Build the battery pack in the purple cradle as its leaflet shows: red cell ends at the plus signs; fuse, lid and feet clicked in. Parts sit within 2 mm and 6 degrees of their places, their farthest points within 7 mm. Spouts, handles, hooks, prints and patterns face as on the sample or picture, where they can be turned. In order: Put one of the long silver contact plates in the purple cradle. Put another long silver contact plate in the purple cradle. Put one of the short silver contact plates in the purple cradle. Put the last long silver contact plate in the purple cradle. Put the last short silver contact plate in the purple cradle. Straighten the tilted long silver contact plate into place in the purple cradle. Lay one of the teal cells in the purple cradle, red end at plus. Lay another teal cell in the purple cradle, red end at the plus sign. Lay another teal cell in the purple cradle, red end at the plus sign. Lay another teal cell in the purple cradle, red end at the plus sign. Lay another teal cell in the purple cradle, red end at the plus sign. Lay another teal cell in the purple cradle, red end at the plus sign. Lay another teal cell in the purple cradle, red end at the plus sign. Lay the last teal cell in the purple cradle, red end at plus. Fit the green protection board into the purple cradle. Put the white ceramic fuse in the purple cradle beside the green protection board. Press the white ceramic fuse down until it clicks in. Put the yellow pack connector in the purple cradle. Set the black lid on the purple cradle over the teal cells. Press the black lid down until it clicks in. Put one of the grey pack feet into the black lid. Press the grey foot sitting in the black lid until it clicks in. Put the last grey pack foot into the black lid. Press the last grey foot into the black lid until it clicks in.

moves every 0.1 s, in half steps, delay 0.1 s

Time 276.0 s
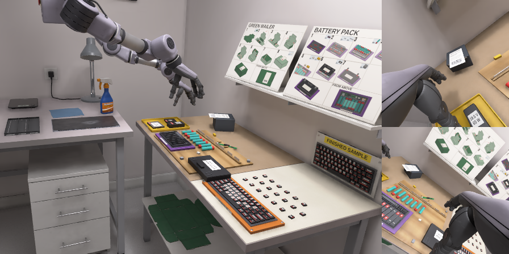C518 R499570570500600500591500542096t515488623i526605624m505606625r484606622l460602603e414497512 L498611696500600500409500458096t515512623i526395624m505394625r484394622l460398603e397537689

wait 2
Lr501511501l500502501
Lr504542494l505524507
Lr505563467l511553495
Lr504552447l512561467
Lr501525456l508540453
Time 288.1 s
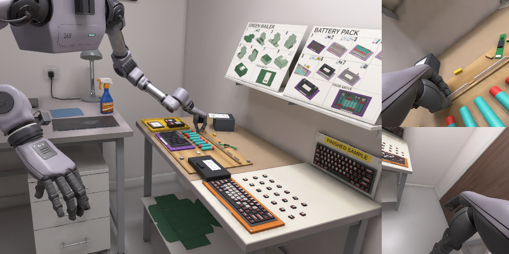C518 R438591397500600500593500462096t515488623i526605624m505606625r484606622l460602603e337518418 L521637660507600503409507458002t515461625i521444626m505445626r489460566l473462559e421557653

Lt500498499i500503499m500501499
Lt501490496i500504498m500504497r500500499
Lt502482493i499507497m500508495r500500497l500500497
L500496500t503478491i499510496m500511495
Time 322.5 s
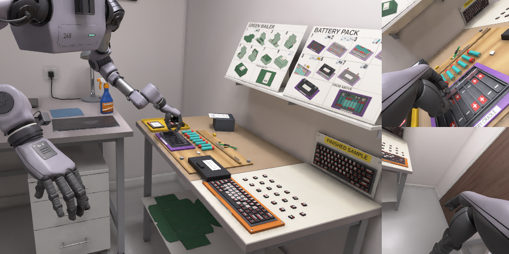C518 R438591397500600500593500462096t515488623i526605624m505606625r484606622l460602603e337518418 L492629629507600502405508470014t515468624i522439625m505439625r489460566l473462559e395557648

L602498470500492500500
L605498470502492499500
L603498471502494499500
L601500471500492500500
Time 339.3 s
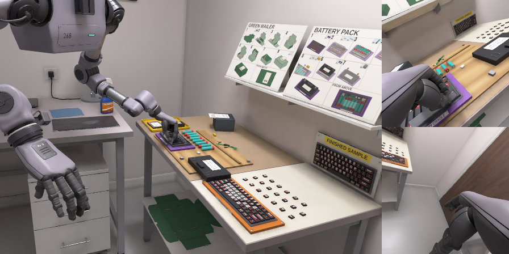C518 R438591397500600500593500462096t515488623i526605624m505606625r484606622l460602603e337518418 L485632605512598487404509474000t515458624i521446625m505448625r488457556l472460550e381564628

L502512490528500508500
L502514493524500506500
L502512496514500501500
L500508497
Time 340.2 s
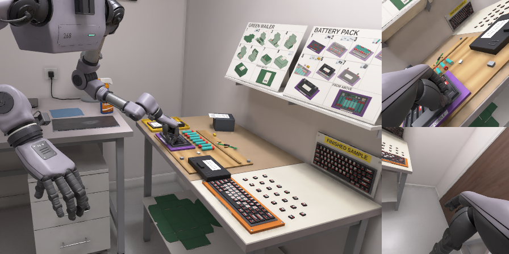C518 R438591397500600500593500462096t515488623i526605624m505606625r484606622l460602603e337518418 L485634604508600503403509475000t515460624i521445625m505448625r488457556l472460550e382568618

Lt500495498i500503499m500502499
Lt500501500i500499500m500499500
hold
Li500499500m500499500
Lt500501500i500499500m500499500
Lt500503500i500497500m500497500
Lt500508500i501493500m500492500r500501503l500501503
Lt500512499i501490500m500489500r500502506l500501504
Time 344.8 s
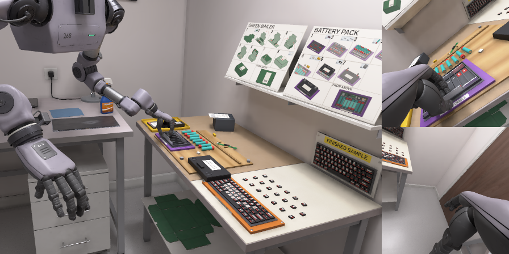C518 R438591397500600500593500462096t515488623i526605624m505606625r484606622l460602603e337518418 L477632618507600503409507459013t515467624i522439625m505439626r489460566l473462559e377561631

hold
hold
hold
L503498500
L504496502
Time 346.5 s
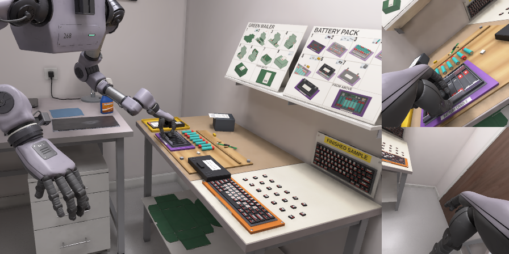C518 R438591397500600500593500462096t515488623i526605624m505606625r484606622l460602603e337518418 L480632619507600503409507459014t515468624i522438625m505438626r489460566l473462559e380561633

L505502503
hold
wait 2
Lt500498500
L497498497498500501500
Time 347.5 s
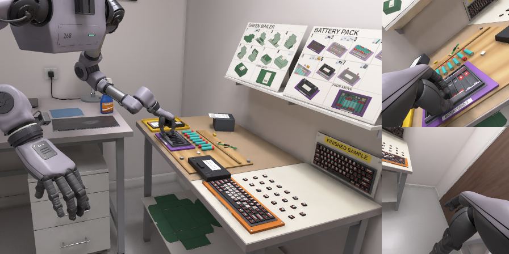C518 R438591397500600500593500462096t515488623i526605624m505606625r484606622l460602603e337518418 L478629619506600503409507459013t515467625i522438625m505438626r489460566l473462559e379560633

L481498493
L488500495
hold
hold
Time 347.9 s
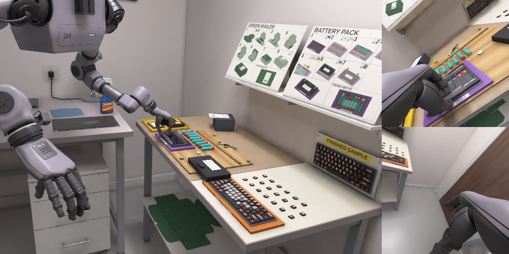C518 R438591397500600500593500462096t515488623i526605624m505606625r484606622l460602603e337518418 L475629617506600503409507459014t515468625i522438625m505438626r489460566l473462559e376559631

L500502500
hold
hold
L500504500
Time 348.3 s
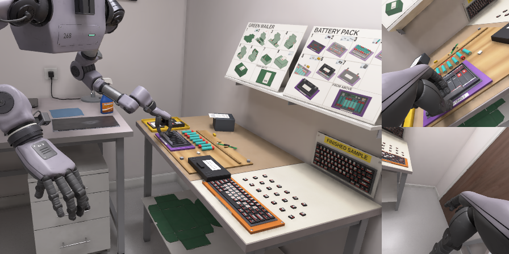C518 R438591397500600500593500462096t515488623i526605624m505606625r484606622l460602603e337518418 L475629617506600503409507459014t515468625i522438625m505438626r489460566l473462559e376559631

L500508500
L500508500
L499508498
L497510500
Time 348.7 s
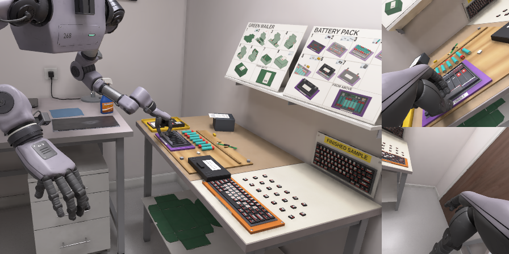C518 R438591397500600500593500462096t515488623i526605624m505606625r484606622l460602603e337518418 L475631617506600503409507459014t515468625i522438625m505440625r489460566l473462559e376560631

L497512500
L497512500
L497512500
L497512500
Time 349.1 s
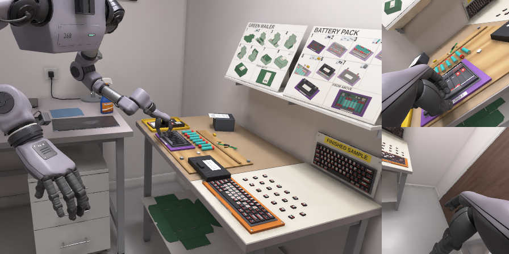C518 R438591397500600500593500462096t515488623i526605624m505606625r484606622l460602603e337518418 L475632617506600503409507459013t515468625i522439625m505440625r489460566l473462559e376560630

Lm500497501
L497504500
L498496501i500500501
L498492501m500497502
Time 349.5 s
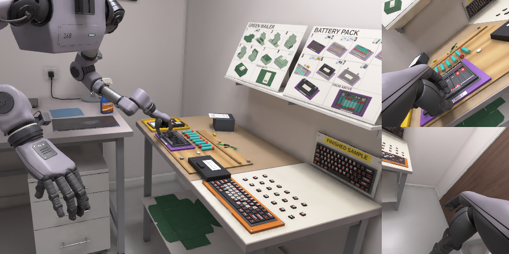C518 R438591397500600500593500462096t515488623i526605624m505606625r484606622l460602603e337518418 L475632617506600502409507459014t515468625i522438625m505439625r489460566l473462559e376560630

L501490502500500500500i500501500
Lm500501500
L500498500
hold
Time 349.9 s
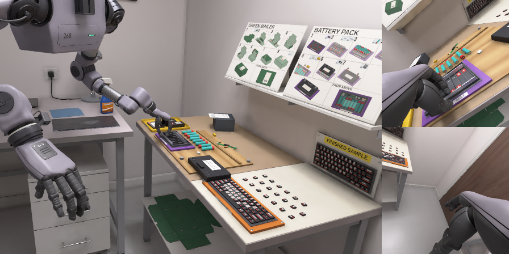C518 R438591397500600500593500462096t515488623i526605624m505606625r484606622l460602603e337518418 L475630617506600502409507459014t515468624i522439625m505438626r489460566l473462559e376560631

hold
L506484508498490501500t500503500i500497500m500498500
L514472520498478501500
L529476538497456505500t500502500
L540490558495436509500
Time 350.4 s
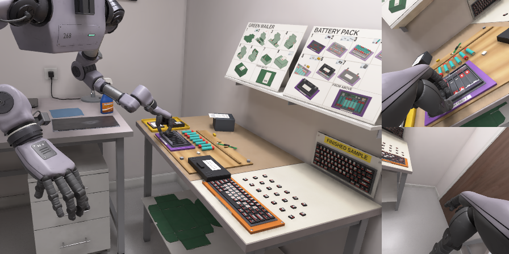C518 R438591397500600500593500462096t515488623i526605624m505606625r484606622l460602603e337518418 L477627620505600502415505448018t515470625i522437625m505437626r489460566l473462559e380561634

L549496566494424508500
L550498570494420508500
L548500570492420506500
L548500570491420505500
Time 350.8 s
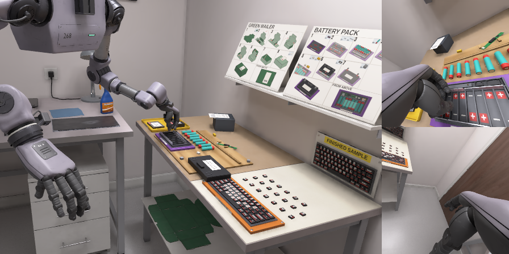C518 R438591397500600500593500462096t515488623i526605624m505606625r484606622l460602603e337518418 L486626634499600497454497411019t515470625i522436625m505436626r489460566l473462559e401564641

L547500573490420503500
L546500571490422503500
L545510569490424501500
L541524562492430499500
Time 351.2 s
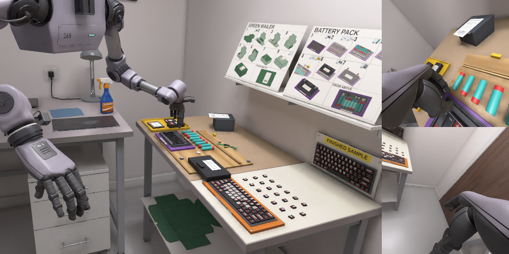C518 R438591397500600500593500462096t515488623i526605624m505606625r484606622l460602603e337518418 L496627648502599489510489401019t515470625i522436625m505436626r489460566l473462559e421560649

L526540541494452499500
L513544518497476500500
L501532504
hold
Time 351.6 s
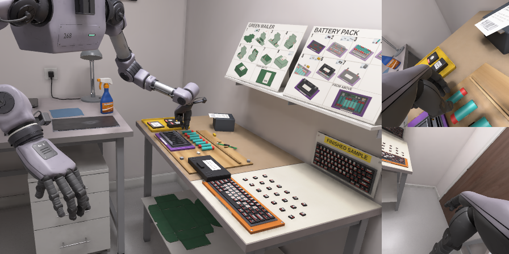C518 R438591397500600500593500462096t515488623i526605624m505606625r484606622l460602603e337518418 L501635655506599485539484409019t515470625i522436625m505436626r489460566l473462559e429562645

L501500502
hold
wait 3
L499500498
hold
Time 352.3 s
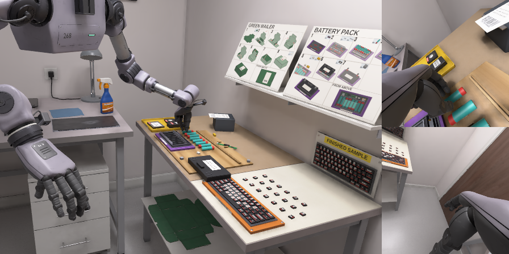C518 R438591397500600500593500462096t515488623i526605624m505606625r484606622l460602603e337518418 L501635656506599486538485409019t515470625i522436625m505436626r489460566l473462559e429562645

hold
hold
L502508499
L502516499
L500518497500498500500
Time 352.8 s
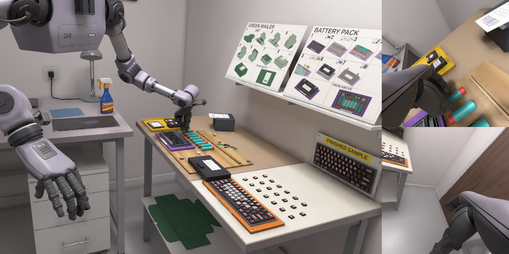C518 R438591397500600500593500462096t515488623i526605624m505606625r484606622l460602603e337518418 L501636655506599486538485409019t515470625i522436625m505436626r489460566l473462559e429563644

L500514500
hold
hold
Li500499500
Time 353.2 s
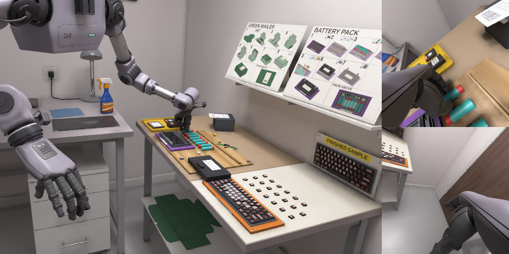C518 R438591397500600500593500462096t515488623i526605624m505606625r484606622l460602603e337518418 L501638655506599486539485409019t515470625i522437625m505436626r489460566l473462559e429564642

hold
hold
Li500499500
Lt500498500i500501500m500503500
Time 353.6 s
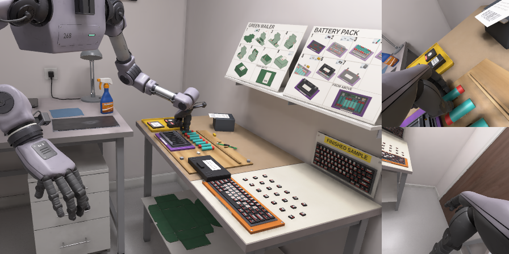C518 R438591397500600500593500462096t515488623i526605624m505606625r484606622l460602603e337518418 L501638655506599486539485409019t515470625i522437625m505436626r489460566l473462559e429564642

Lt500494500i500504500m500506500
hold
Lt500499500i500505500m500501499
Lt500496499i500501500m500503499
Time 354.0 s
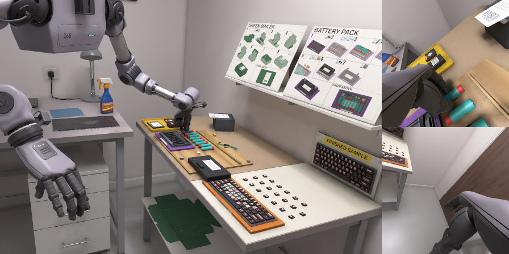C518 R438591397500600500593500462096t515488623i526605624m505606625r484606622l460602603e337518418 L501638655506599486539485409015t515469625i522439626m505439626r489460566l473462559e429564642

Lt501491497i500502499m500505498r500500498l500500499
Lt501486495i500504498m500507497r500500497l500500497
Lt501486496i500505498
Lm500507497r500500497
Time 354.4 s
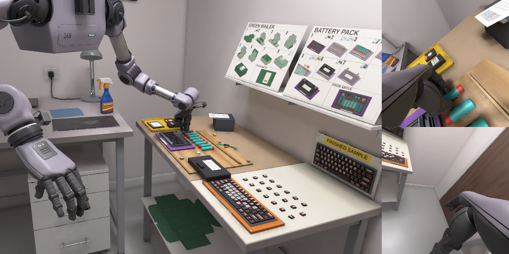C518 R438591397500600500593500462096t515488623i526605624m505606625r484606622l460602603e337518418 L501639655506599486539485409013t515467624i522439625m505439626r489460564l473462557e429564642

Lr500500497l500500498
L500498500t501488496l500500498
L500490500r500500497l500500498
L500478500500502500500l500499498
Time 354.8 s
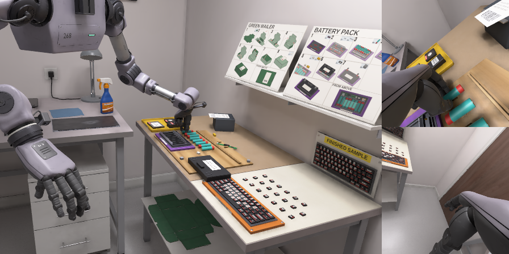C518 R438591397500600500593500462096t515488623i526605624m505606625r484606622l460602603e337518418 L501638655506599486539485409013t515467624i522439625m505439626r489460561l473462554e429563643

L500460497502508499500r500499497l500499498
L499448493503520500500
L496454480503546503500r500499498l500499498
L494470471503572503500
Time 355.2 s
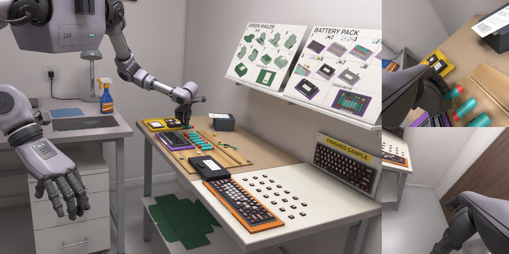C518 R438591397500600500593500462096t515488623i526605624m505606625r484606622l460602603e337518418 L501629653503599487523486404013t515467624i522439625m505439626r488459558l473461552e426560649

L492486462504584502500r500499498
L491496461506586501500
L492500460507588499500
L492500462507588499500
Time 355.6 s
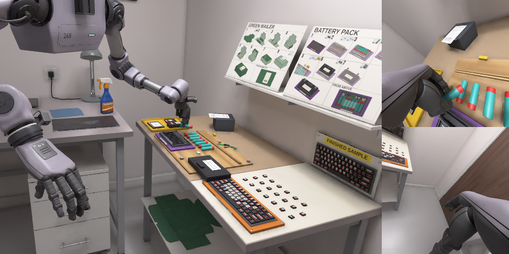C518 R438591396500600500593500462096t515488623i526605624m505606625r484606622l460602603e337518418 L499627645495600492462491408013t515467624i522439625m505439626r488458556l472460551e414559650

L491500461506590498500
L491500461505590496500
L491500461505588496500
L491500461503588495500
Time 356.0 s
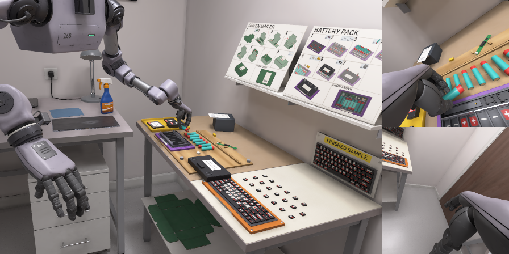C518 R438591397500600500593500462096t515488623i526605624m505606625r484606622l460602603e337518418 L497627637494600501413495450013t515467624i522439625m505439626r488458556l472460551e405554655

L489500462501588494500
L489500465501586494500
L491500464501588494500
L491502464499588496500
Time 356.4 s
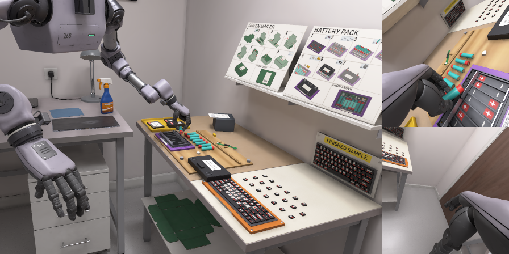C518 R438591397500600500593500462096t515488623i526605624m505606625r484606622l460602603e337518418 L495627629500600505401499512013t515467624i522439625m505440626r488458556l472460551e403545662

L491500464498586494500
L492500465496584493500
L493500470496578495500
L494500474496572498500
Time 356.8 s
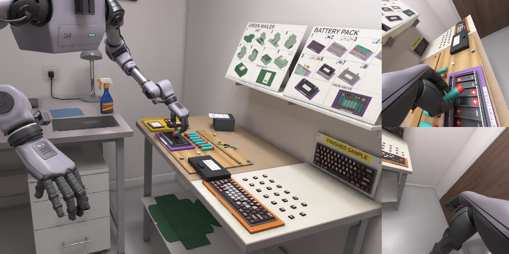C518 R438591397500600500593500462096t515488623i526605624m505606625r484606622l460602603e337518418 L493627622507600503426503567013t515467624i522439625m505440626r488458556l472460551e410538668

L495504475496566498500
L495512478496556498500
L495514481497540500500
L499508490497522500500
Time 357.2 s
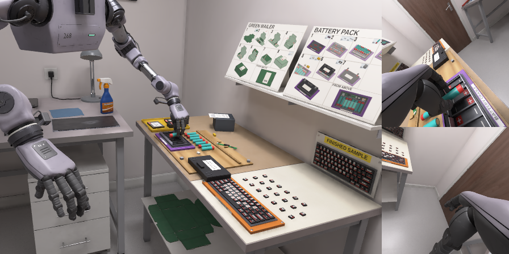C518 R438591397500600500593500462096t515488623i526605624m505606625r484606622l460602603e337518418 L492629617509600498459506591013t515467624i522439625m505440626r488458556l472460551e420535670

hold
hold
hold
L499508498
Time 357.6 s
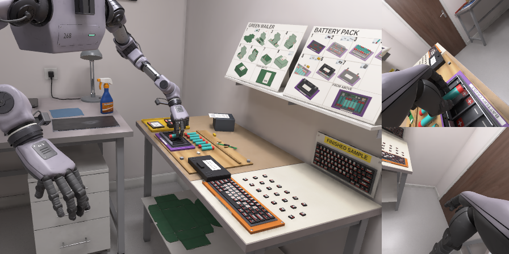C518 R438591397500600500593500462096t515488623i526605624m505606625r484606622l460602603e337518418 L492629617509600497462507592013t515467624i522439625m505440626r488458556l472460551e421536670

L500518497
L500522497
L499522498
L499514498
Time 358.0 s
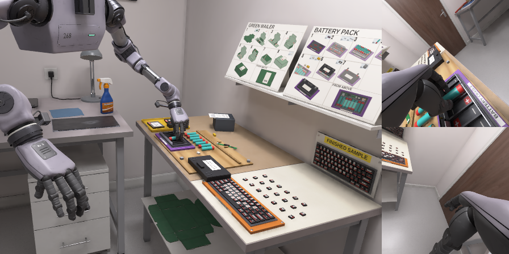C518 R438591397500600500593500462096t515488623i526605624m505606625r484606622l460602603e337518418 L492633616509600497462507592013t515467624i522439625m505440626r488458556l472460551e418541666

L497506500
L497502500
hold
hold
Lt501494499i500503499m500504499
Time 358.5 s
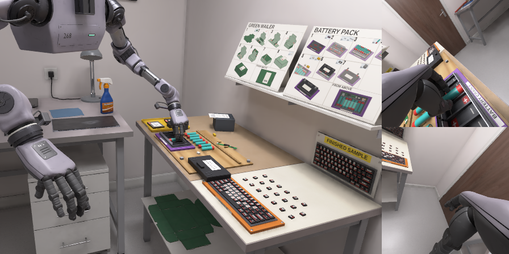C518 R438591397500600500593500462096t515488623i526605624m505606625r484606622l460602603e337518418 L492634616509600497462507592013t515467624i522439625m505439626r488458556l472460551e418542666

Lt501500500i500501500m500501500
Lt500501500i500499500m500499500
hold
Lt500500499i500498500m500499500
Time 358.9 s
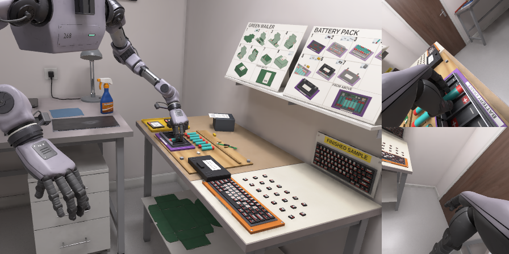C518 R438591397500600500593500462096t515488623i526605624m505606625r484606622l460602603e337518418 L491634616509600497462507592017t515469624i522437625m505438626r488458556l472460551e418542666

Lt500501500m500498500
hold
Lt500501500
Lm500499500r500501503l500501503
Lm500499499r500501505l500501504
L498490501501500502500r500500507l500501505
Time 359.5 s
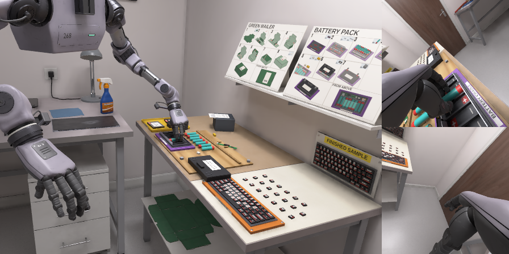C518 R438591397500600500593500462096t515488623i526605624m505606625r484606622l460602603e337518418 L491634616509600497462507592019t515470624i522436625m505436626r488459558l473461554e418542666

L495474504502498506500r500501506l500501505
L489472512504496507500r500501505l500501504
L481482524504496507500
L481500521501498507500m500501500r500500502
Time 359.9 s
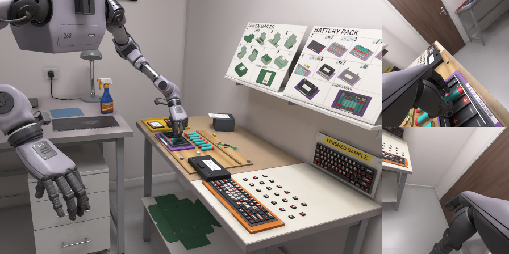C518 R438591397500600500593500462096t515488623i526605624m505606625r484606622l460602603e337518418 L489630619505600499459503591020t515470624i522436625m505436625r489460565l473462559e420534671

L489516509501498504500r500500501l500500501
L498522494
L500520487
L504504489i500497501m500498501
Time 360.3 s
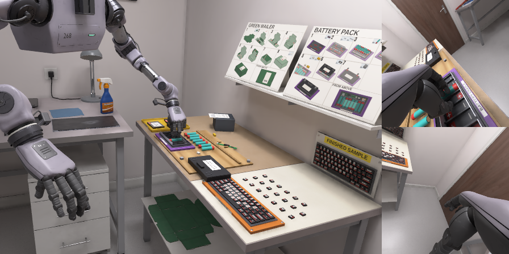C518 R438591397500600500593500462096t515488623i526605624m505606625r484606622l460602603e337518418 L488633619503600500459502591015t515470624i522441624m505440624r489460566l473462560e418537669

L508480491i501494502
L531470484503502503500i501492502m500495502
L563476476507502505500i500497500m500498500
L588488468509500505500m500499500
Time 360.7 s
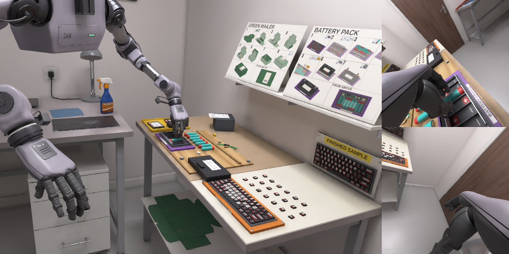C518 R438591397500600500593500462096t515488623i526605624m505606625r484606622l460602603e337518418 L494628616501600502459499591021t515470624i522434626m505435626r489460566l473462560e422539667

L597496463509500505500i500502500m500501500
L598500465509502505500
L600500464509502505500i500501500
L599502462509502505500
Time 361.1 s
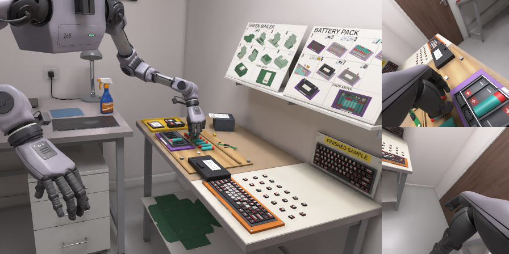C518 R438591397500600500593500462096t515488623i526605624m505606625r484606622l460602603e337518418 L515628609497600508460491591019t515470624i522436626m505436625r489460566l473462560e433559648

L593510464509502505500
L574522473508500504500
L547536482506500501500
L520536493
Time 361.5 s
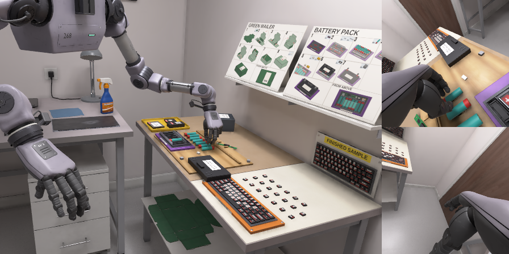C518 R438591396500600500593500462096t515488623i526605624m505606625r484606622l460602603e337518418 L531633603493599513461485591019t515470624i522436625m505436625r489460566l473462560e448566628

L506520498
L503506500502500499500
L501500502
hold
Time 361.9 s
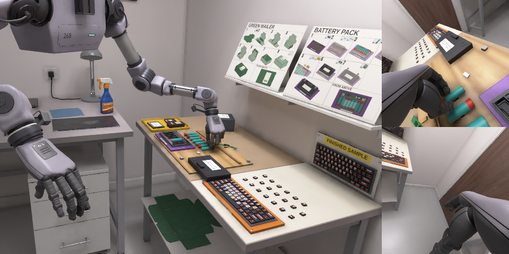C518 R438591397500600500593500462096t515488623i526605624m505606625r484606622l460602603e337518418 L531635603494599514461485591019t515470624i522436625m505436625r489460566l473462560e449567626

hold
hold
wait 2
L502508499
L502514496498500501500
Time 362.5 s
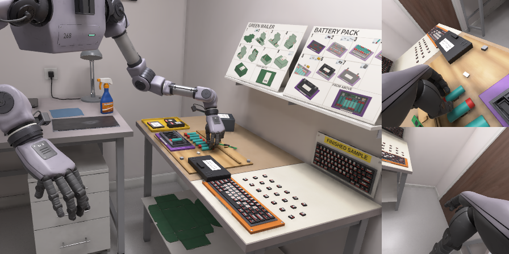C518 R438591397500600500593500462096t515488623i526605624m505606625r484606622l460602603e337518418 L532636603494599514461485591019t515470624i522436625m505436625r489460566l473462560e449567625

L502516496
L502514499
L500510500
hold
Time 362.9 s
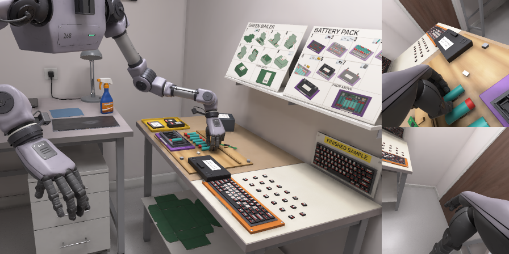C518 R438591397500600500593500462096t515488623i526605624m505606625r484606622l460602603e337518418 L532638603493599513461485591019t515470624i522436625m505436625r489460566l473462560e451567624

hold
hold
hold
Lt500498500i500502500m500503500
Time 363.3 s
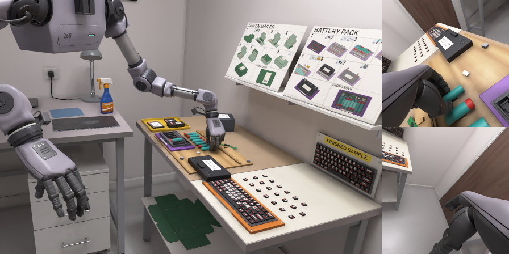C518 R438591397500600500593500462096t515488623i526605624m505606625r484606622l460602603e337518418 L532638602493599513461485591019t515470624i522437625m505436625r489460566l473462560e451567623

Lt500496500i500504500m500505500
Lm500505500
Lt500501500i500505500m500506500
Lt501498500i500501500m500502499
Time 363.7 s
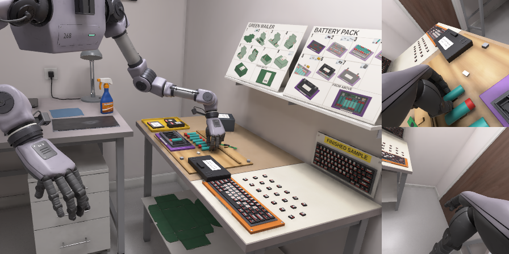C518 R438591397500600500593500462096t515488623i526605624m505606625r484606622l460602603e337518418 L532638602493599513461485591015t514470625i522439625m505440626r489460566l473462560e451567623

Lt501493498i500502499m500503498r500500499l500500499
Lt501486496i500503498m500503497r500500497l500500497
Li500504498m500505498
Li500505499m500506498r500500497
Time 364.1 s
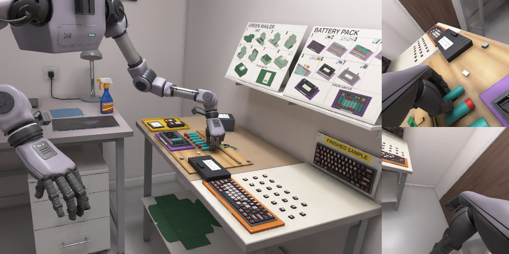C518 R438591397500600500593500462096t515488623i526605624m505606625r484606622l460602603e337518418 L532639603493599513461485591014t515468624i522439625m505440625r489460564l473462557e451567623

L500500500r500500497l500500498
L500496500l500500498
L500488500r500500497l500500498
L498476501t501489497r500499497l500500498
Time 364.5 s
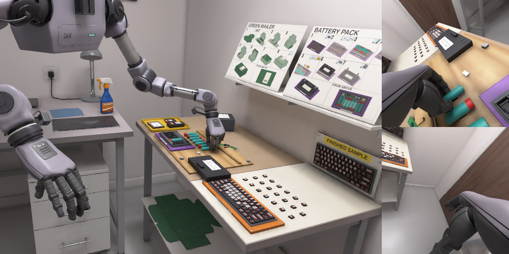C518 R438591397500600500593500462096t515488623i526605624m505606625r484606622l460602603e337518418 L532638603493599513461485591013t515468624i522439626m505440626r489460560l473462555e450567624

L494458502502500499500
L481450505503500497500i500506498r500499497l500499498
L454452510505500496500
L425464516506500495500
